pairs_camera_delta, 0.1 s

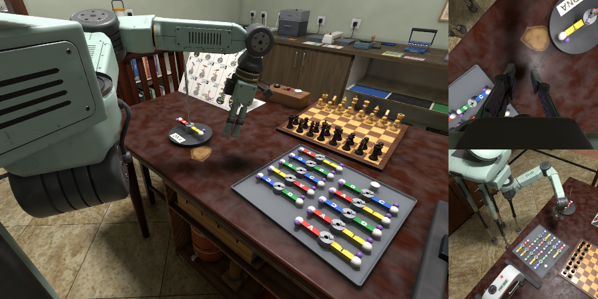R 19 -66 716, -26 82 52, -11 -56 82, 29. Base. Camera 461, 1 -83 -56

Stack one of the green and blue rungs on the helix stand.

position x=+49 y=+31 z=-32 rotation rx=+0.1 ry=-21.0 rz=-14.4 | base forward=+0 left=+0 turn_left=+0.0
